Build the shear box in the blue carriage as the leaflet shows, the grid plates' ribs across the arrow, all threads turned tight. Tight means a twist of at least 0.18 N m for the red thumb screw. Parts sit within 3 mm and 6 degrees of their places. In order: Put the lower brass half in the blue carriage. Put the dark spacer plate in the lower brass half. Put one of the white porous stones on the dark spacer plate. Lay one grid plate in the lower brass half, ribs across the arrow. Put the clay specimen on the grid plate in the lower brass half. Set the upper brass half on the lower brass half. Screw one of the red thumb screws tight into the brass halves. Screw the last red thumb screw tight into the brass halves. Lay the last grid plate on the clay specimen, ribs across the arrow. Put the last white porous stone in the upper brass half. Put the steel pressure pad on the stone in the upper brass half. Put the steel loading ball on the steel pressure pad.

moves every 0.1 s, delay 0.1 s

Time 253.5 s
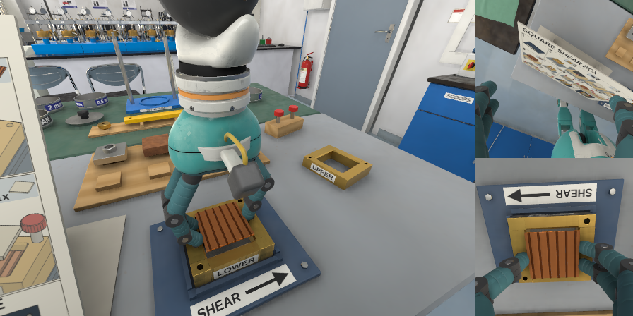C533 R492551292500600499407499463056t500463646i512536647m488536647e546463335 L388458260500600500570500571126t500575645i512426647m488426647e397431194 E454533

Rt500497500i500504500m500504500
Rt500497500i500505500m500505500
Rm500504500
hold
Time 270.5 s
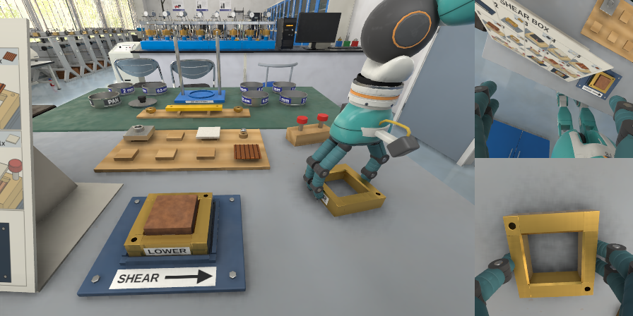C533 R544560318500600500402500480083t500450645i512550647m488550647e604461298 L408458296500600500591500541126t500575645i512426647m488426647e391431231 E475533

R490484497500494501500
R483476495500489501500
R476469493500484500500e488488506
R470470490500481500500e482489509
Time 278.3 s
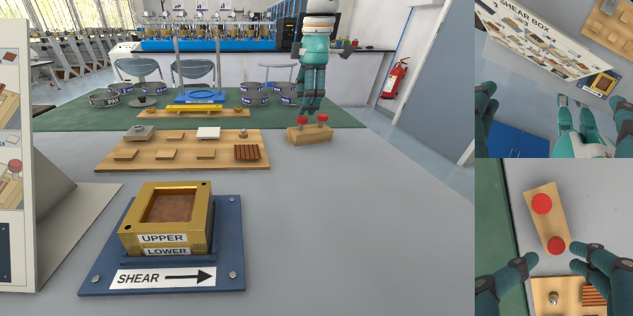C533 R540541370500600500500500400035t500474645i512526646m488526646e580464310 L407458296500600500591500541126t500575645i512426647m488426647e391431231 E475533

hold
R500499500500500500500
hold
R499501500
R499505499
R499510498
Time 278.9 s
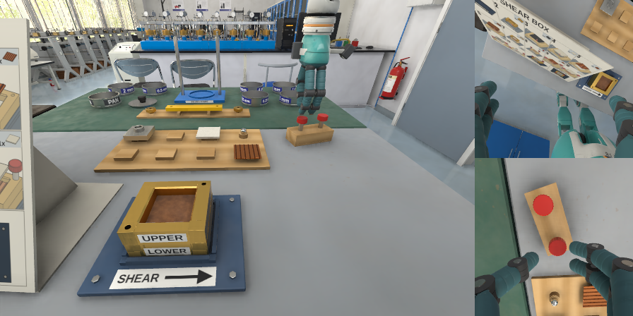C533 R539541370500600500500500400035t500474645i512526646m488526646e580464310 L408458296500600500591500541126t500575645i512426647m488426647e391431231 E475533

R499515498
R499517499
R499513500
R500507500
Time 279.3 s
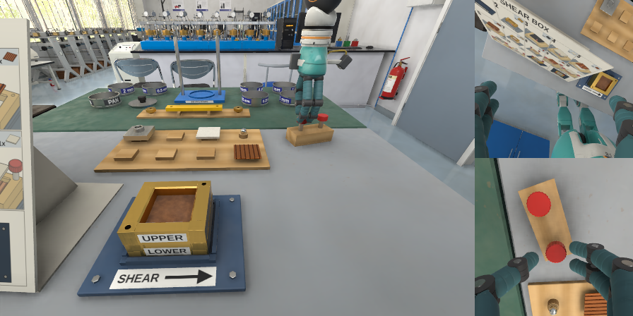C533 R539547369500600500500500400035t500474645i512526646m488526646e580467310 L408458296500600500591500541126t500575645i512426647m488426647e391431231 E475533

R500503500
hold
hold
Rt500503500i500497500m500497500
Rt500511500i500489500m500489500
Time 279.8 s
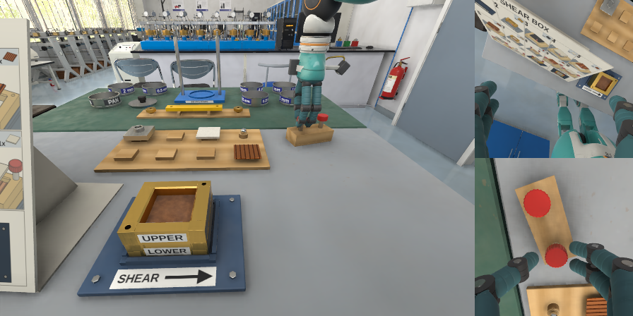C533 R539549369500600500500500400035t500474645i512526646m488526646e579468310 L408458296500600500591500541126t500575645i512426647m488426647e391431231 E475533

Ri500489500
Rt500501500i500499500m500499500
Rt500503499i500497499m500498499
Rt500506497i500494497m500496498
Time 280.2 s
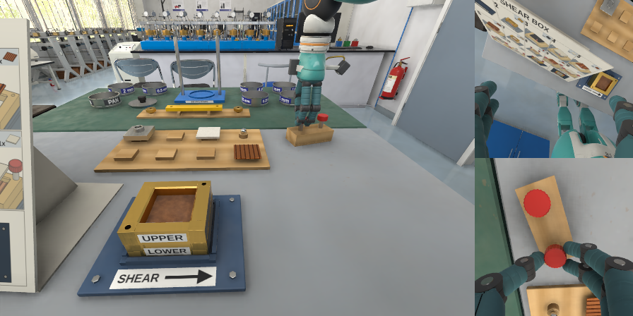C533 R539549369500600500500500400022t500480645i512520646m488519646e579468310 L408458296500600500591500541126t500575645i512426647m488426647e391431231 E475533

Rt500508497i500493498m500494498
Rt500507498m500495499
Rt500504499m500498500
hold
hold
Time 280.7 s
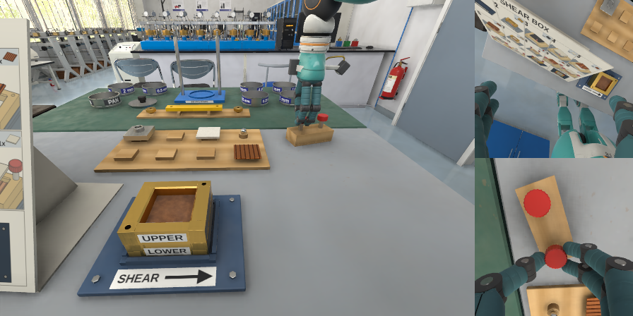C533 R539549369500600500500500400017t500483644i512519646m488516645e579468310 L408458296500600500591500541126t500575645i512426647m488426647e391431231 E475533

R500494500t500505499
R500487499
R500477499
R499470498500499500500e504482499
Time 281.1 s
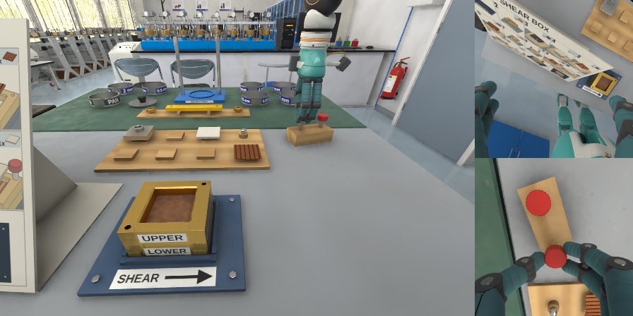C533 R539545369500600500500500400018t500483645i512518646m488516646e581465310 L408458296500600500591500541126t500575645i512426647m488426647e391431231 E475533

R493469492500494500500
R487475484499489500500
R478485474500482500500
R472493466500477500500
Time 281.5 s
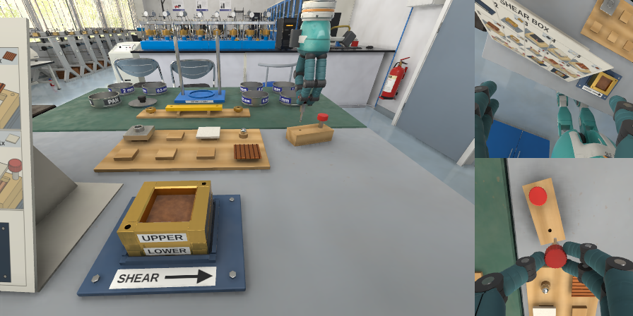C533 R536534365500600500509500400018t500483645i512518646m488516646e582459309 L408458296500600500591500541126t500575645i512426647m488426647e391431231 E475533

R467497462500474500500
R466497461500473500500e494493501
R465498459499472500500
R465499459499472500500
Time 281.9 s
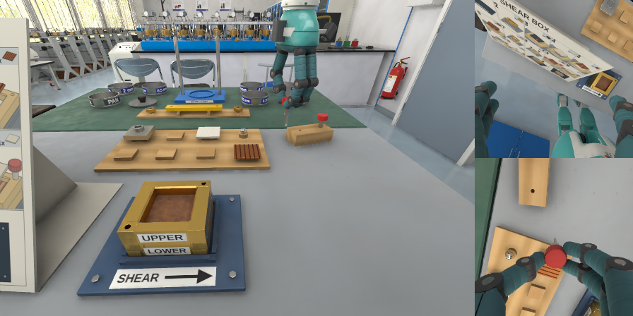C533 R520531348500600500549501413018t500483645i512518646m488516646e581456309 L408458296500600500591500541126t500575645i512426647m488426647e391431231 E475533

R466500460500472500500
R466499460500472500500
R466499460500473500500e477497504
R465499459499473500500
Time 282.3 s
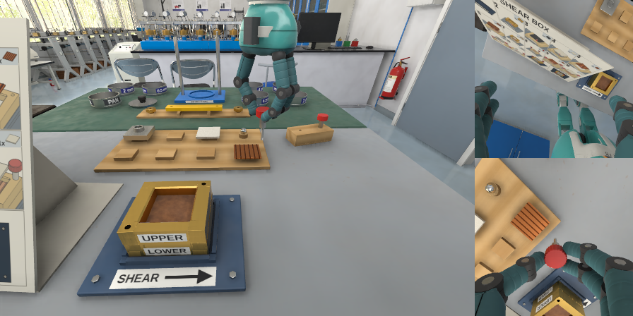C533 R504531330500600500581500441018t500483645i512518646m488516646e573456311 L408458296500600500591500541126t500575645i512426647m488426647e391431231 E475533

R465498460499472500500m500497499
R466500461499473500500
R471501466500477500500
R477503473500481500500
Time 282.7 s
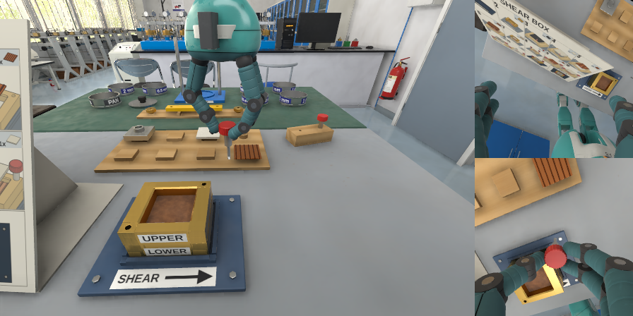C533 R491531315500600500596500474017t500483645i512518646m488516646e564457312 L407459296500600500591500541126t500575645i512426647m488426647e391431231 E475533

R485505483500488500500
R492505491500494501500e491500500
R498503497
hold
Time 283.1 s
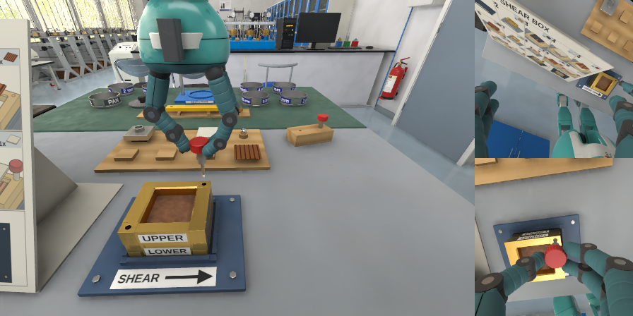C533 R483532307500600500600500493017t500483645i512518646m488516646e556458313 L408458296500600500591500541126t500575645i512426647m488426647e391431231 E475533

R500500500
hold
R500501500
R501502499
R501503498
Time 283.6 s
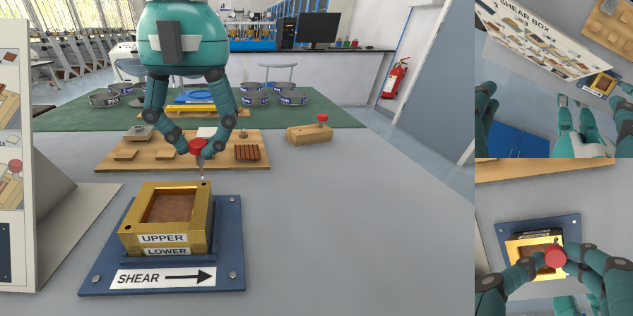C533 R483533307499600500600501494017t500483645i512518646m488516646e556457313 L408458296500600500591500541126t500575645i512426647m488426647e391431231 E475533

R501504498
R500505498
R500505499
R500505500
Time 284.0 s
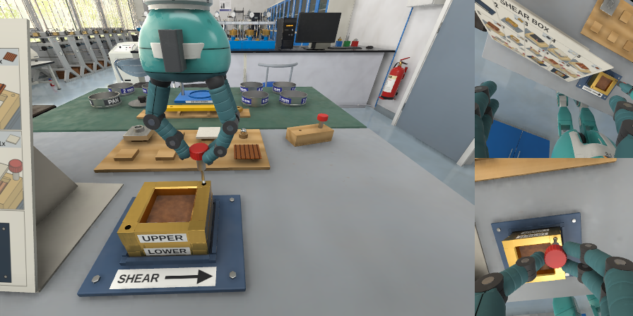C533 R484534306499600500600501493017t500483645i512518646m488516646e556458313 L408458296500600500591500541126t500575645i512426647m488426647e391431231 E475533

R500505500
R500505500
R500505501
R501505501
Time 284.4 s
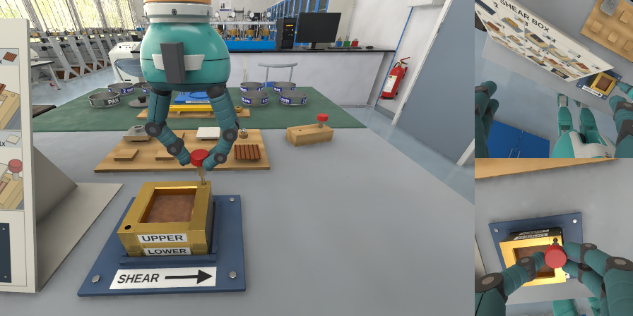C533 R484537306499600500600501493017t500483645i512518646m488516646e556460313 L408458296500600500591500541126t500575645i512426647m488426647e391431231 E475533

R501505501
R500505500
R500505500
R501505500500500499500
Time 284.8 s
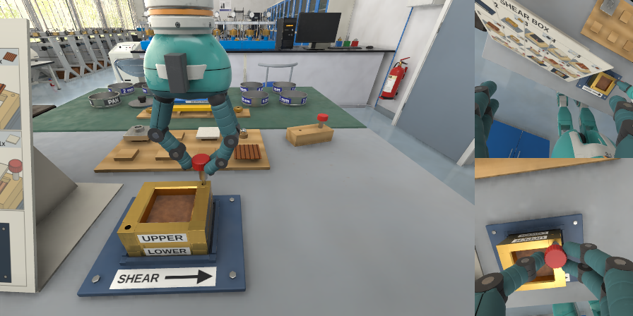C533 R484539306499600500600501493017t500483645i512518646m488516646e556461313 L408458296500600500591500541126t500575645i512426647m488426647e391431231 E475533

R501505501
R500504501
R500503500
hold
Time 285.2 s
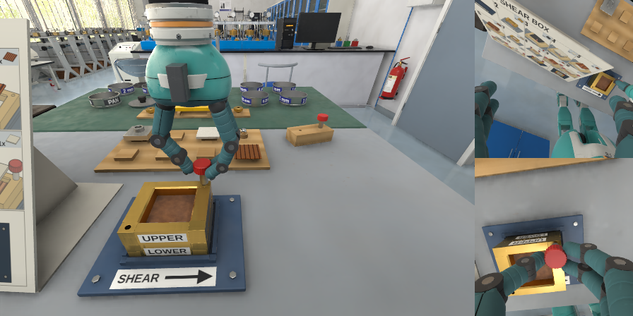C533 R484541307500600500600500493017t500483645i512518646m488516646e556462313 L408458296500600500591500541126t500575645i512426647m488426647e391431231 E475533

R500500500t500507498i500493499m500496499
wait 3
R500500500
hold
R500500500500513500500t500505498i500495498m500498499
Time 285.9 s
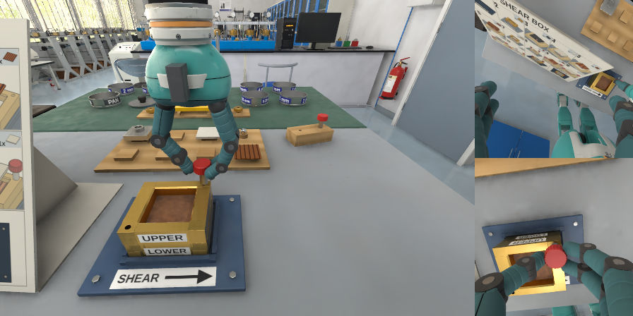C533 R484540307500600500600500493017t500483645i512518647m488515646e556462313 L408458296500600500591500541126t500575645i512426647m488426647e391431231 E475533

R500500500500536501500
R500500501500553501500
R501500501500559500500e500499500
R501500501500560500500
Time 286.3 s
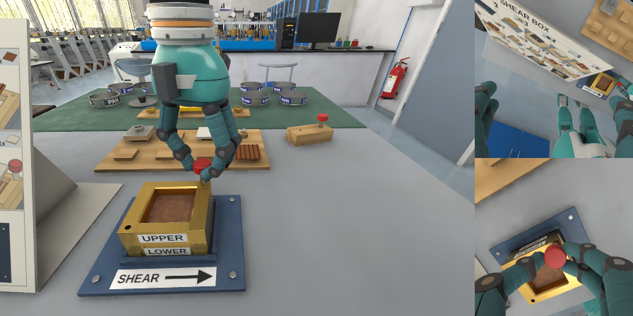C533 R484540307499600500587500450017t500482645i512518646m488515645e556463313 L408458296500600500591500541126t500575645i512426647m488426647e391431231 E475533

R502500500500560500500
R502500500500560500500t500508497i500495498m500497499
R502500499500560500500i500494498e501499500
R502500499500560500500t500510496m500496499
